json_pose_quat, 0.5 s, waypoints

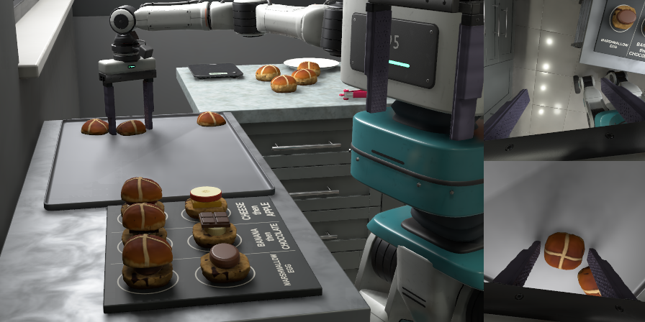R 314 -739 18, 0 0 -100, 100 6 0, 84. L 345 283 272, 0 0 -100, 0 -100 0, 128. Base. Camera 891 872 465, -46 -84 -30, -88 48 0
{"right": {"position": [0.314, -0.739, 0.018], "rotation": [0.001, -0.687, -0.727, 0.001], "gripper": 0.084}, "left": {"position": [0.345, 0.283, 0.272], "rotation": [0.000, -1.000, 0.000, 0.000], "gripper": 0.128}, "base": [0.000, 0.000, 0.000]}

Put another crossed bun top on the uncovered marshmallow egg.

{"right": {"position": [0.315, -0.738, 0.022], "gripper": 0.059}}
